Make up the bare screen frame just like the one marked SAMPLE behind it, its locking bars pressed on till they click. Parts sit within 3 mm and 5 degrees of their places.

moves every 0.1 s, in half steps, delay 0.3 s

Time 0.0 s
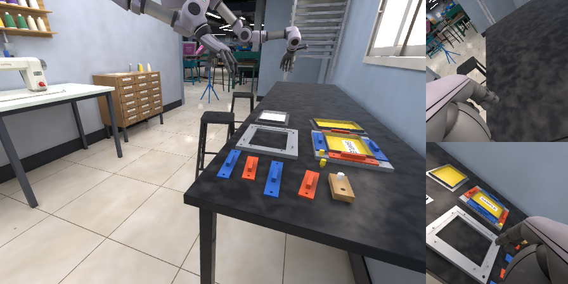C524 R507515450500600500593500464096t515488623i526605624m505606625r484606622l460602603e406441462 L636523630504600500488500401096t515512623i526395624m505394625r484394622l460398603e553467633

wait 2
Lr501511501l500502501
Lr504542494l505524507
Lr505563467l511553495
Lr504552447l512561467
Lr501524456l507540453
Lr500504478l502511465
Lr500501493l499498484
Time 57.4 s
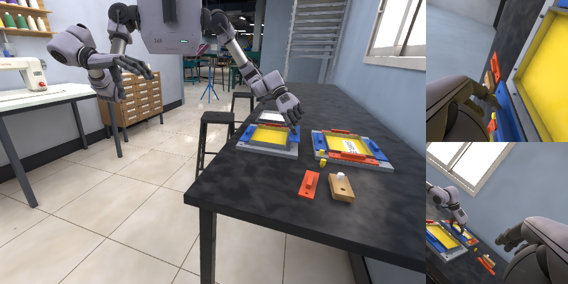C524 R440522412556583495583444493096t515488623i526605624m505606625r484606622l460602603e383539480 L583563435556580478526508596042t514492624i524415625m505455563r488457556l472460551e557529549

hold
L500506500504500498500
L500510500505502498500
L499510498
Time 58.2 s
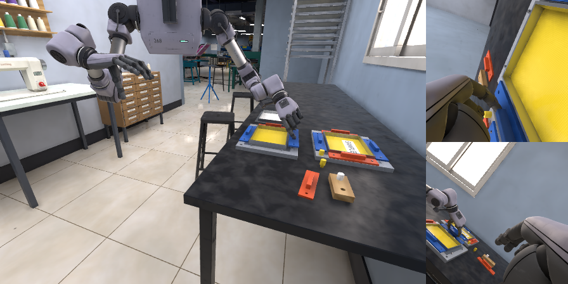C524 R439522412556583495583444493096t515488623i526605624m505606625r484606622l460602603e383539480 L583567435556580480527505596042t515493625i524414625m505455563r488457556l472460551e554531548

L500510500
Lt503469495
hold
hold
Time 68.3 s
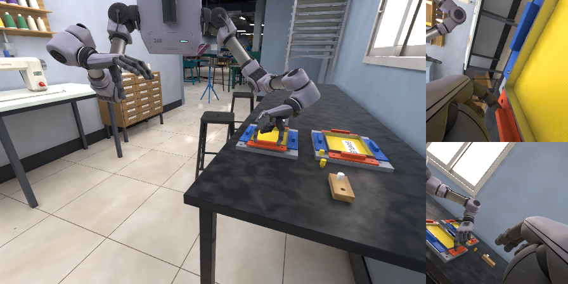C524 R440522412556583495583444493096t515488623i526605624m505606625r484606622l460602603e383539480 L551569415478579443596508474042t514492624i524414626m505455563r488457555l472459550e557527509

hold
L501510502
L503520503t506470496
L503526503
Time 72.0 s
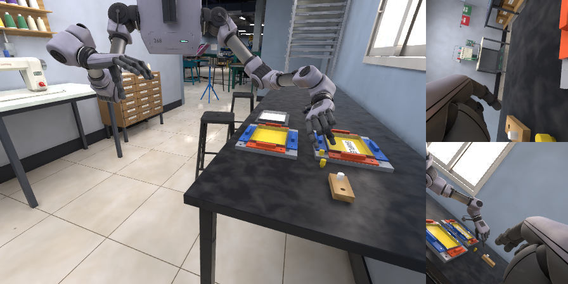C524 R440522412556583495583444493096t515488623i526605624m505606625r484606622l460602603e383539480 L589559390528575440579518559050t515498624i525409626m505456574r489460566l473462559e560523504

hold
L500508500t500497500i500502500
L500516500t500493500i499506500
L498522501497500499500t500490500i499509500
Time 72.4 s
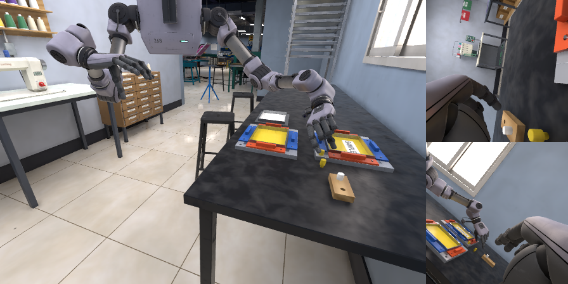C524 R440522412556583495583444493096t515488623i526605624m505606625r484606622l460602603e383539480 L590561390530575441577518561050t515498624i525409626m505456574r489460566l473462559e559523503

L500528500t500489500i499510500
L500530500t500490500i499511500
L500528500t500495500i499507500
L500526500t500495499i499507499m500500499l500500499
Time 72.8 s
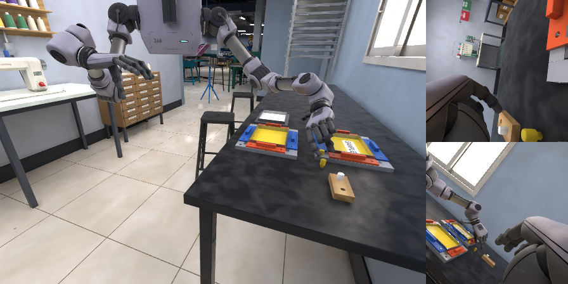C524 R440522412556583495583444493096t515488623i526605624m505606625r484606622l460602603e383539480 L590565390530574440577518561039t515491624i524416626m505456574r489460566l473462559e558524503

L500522500t500503500i500502500m500500501l500500501
L500516500t500501500i500503500l500500501
L500508500t500498500m500500501l500500501
Lt500495500
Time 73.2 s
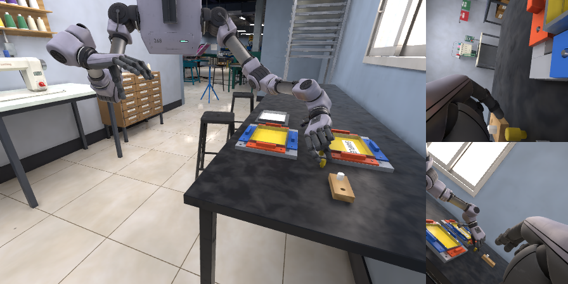C524 R440522412556583495583444493096t515488623i526605624m505606625r484606622l460602603e383539480 L590571390530574440577518561026t515482624i523426625m505456574r489460566l473462559e557524501

Lt500492499i499508498m500500499l500500499
L500500500t501483497i498517495m500500497r500500497l500500497
Lt500499500i500498500m500500499r500500501l500500499
Li500495502m500500501r500500501
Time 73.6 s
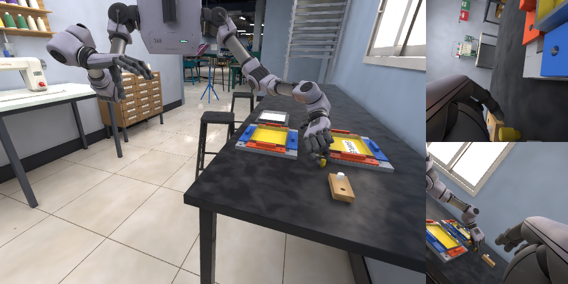C524 R440522412556583495583444493096t515488623i526605624m505606625r484606622l460602603e383539480 L590573390530574440577518561024t515481624i523428626m505456575r489460566l473462560e556524501

L500502500t499504502i500496503
L500504500501498502500t500498501m500500501l500500501
L500504500t500495500i499505500
Lt500494500i499506500
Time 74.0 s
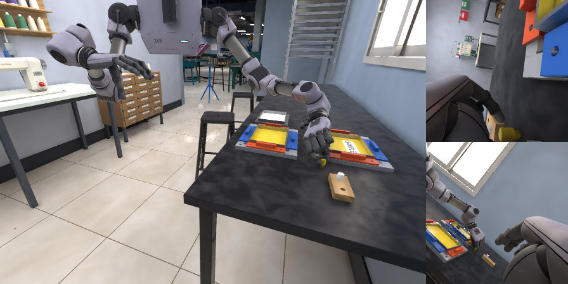C524 R440522412556583495583444493096t515488623i526605624m505606625r484606622l460602603e383539480 L590573390530574440577518561018t515477624i522431625m505456574r489460566l473462559e556524501

Lt500495500i499506500
Lt500496500i499506500
Lt500496500i499507500
Lt500495500i499507500
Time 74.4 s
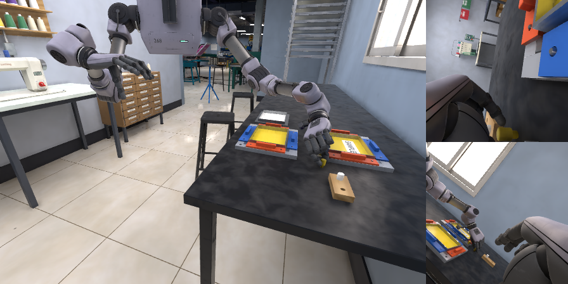C524 R440522412556583495583444493096t515488623i526605624m505606625r484606622l460602603e383539480 L590573390530574440577518562010t515472624i522437626m505456574r489460566l473462559e556524500

Lt500499500i500503499
L500498500t501493498i499507497m500500499r500500499l500500499
L500482500t502488496i499512494m500500497r500500497l500500497
L502464499t502484495i499514494
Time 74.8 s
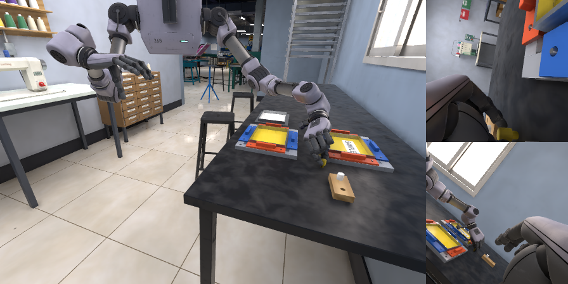C524 R440522412556583495583444493096t515488623i526605624m505606625r484606622l460602603e383539480 L590573390530574440577518561005t514469625i521442627m505456574r489460566l473462559e556524500

L502450499m500500497r500500497
L500448500t503485495i499515494m500500497r500500497l500500498
L498456501m500500497l500500498
L500470500m500500497r500500497l500500498
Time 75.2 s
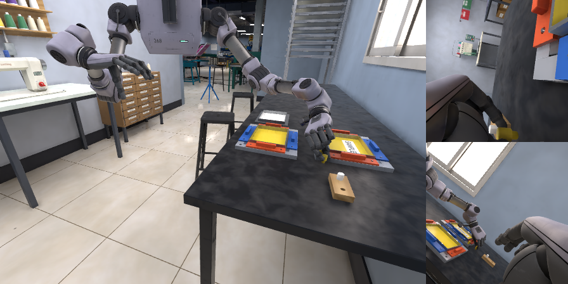C524 R439522412556583495583444493096t515488623i526605624m505606625r484606622l460602603e383539480 L590568390530574440577518562003t514468624i521444626m505456572r489460563l473462557e557524501

L502484499m500500497r500499497l500500498
hold
Lt504486496m500500497r500499497l500499498
hold
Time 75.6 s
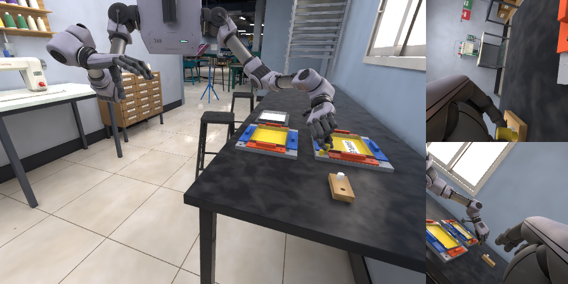C524 R440522412556583495583444493096t515488623i526605624m505606625r484606622l460602603e383539480 L590560390530574440577518562002t513467624i521444626m505456568r489460560l473462555e559523504

L495500502m500500497r500499498l500499498
L477500513
L456500524500498500500
L432502539499494503500m500499499r500499500l500499499
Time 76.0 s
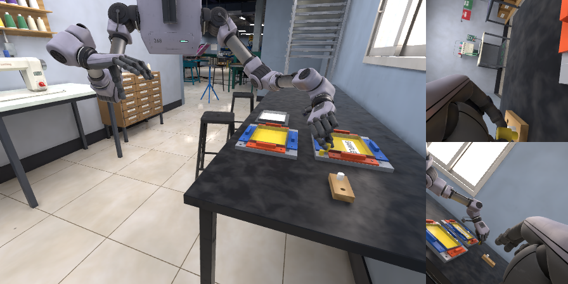C524 R440522412556583495583444493096t515488623i526605624m505606625r484606622l460602603e383539480 L590560390530574440577518562002t514468624i521444626m505456565r488459557l473462553e559523504

L414502548497494503500
L404502555497494503500
L406502554499494503500
L405502552499492503500
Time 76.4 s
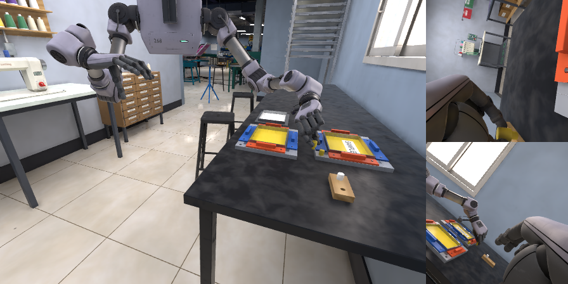C524 R440522412556583495583444493096t515488623i526605624m505606625r484606622l460602603e383539480 L579559396531574441575519563003t514468624i521444626m505456563r488458556l472461551e558528512

L407504551497492503500t505485496l500499500
L407504551497494503500
L405504552499494503500
L405502552499494503500
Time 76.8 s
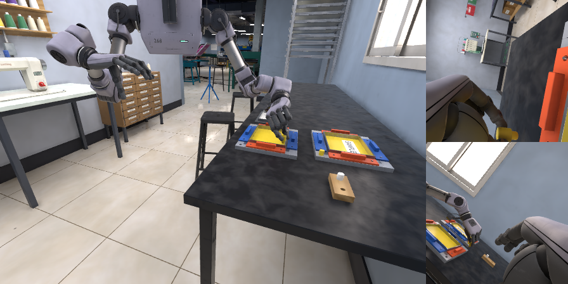C524 R440522412556583495583444493096t515488623i526605624m505606625r484606622l460602603e383539480 L559560407533574442571522567003t514468624i521444626m505455563r488457556l472460551e549537527

L409504550497494503500
L423516544499494503500
L441528534501496502500
L466534518
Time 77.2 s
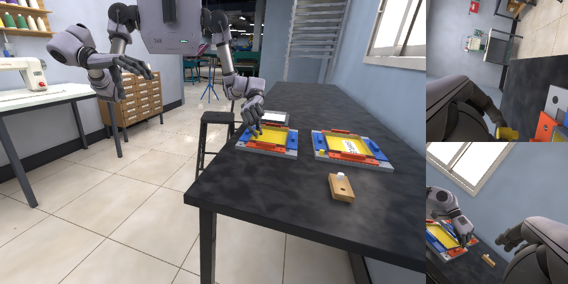C524 R440522412556583495583444493096t515488623i526605624m505606625r484606622l460602603e383539480 L538560418534574442567524570003t515468624i521443626m505455563r488457556l472459551e529545538

L487532506
L498520501
hold
hold
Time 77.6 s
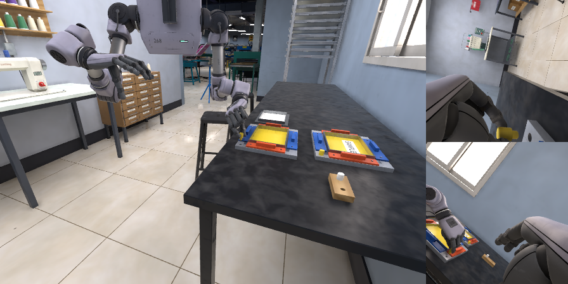C524 R439522412556583495583444493096t515488623i526605624m505606625r484606622l460602603e383539480 L528566424535574443565525572003t515468624i521443626m505455563r488457556l472459551e509548544

hold
L501502497502498495500
L503504497504498489500
L499506498
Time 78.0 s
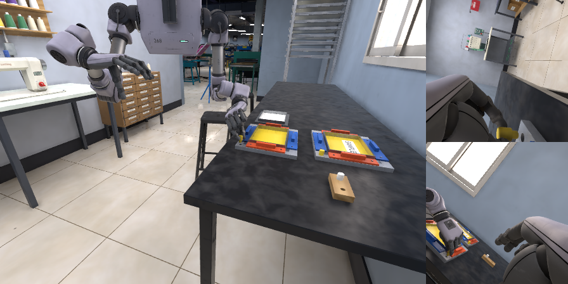C524 R439522412556583495583444493096t515488623i526605624m505606625r484606622l460602603e383539480 L528568424535574443565525572003t515468624i521443626m505455563r488457556l472459551e508547544

L499506498
L503506501
L502508499
L500510500
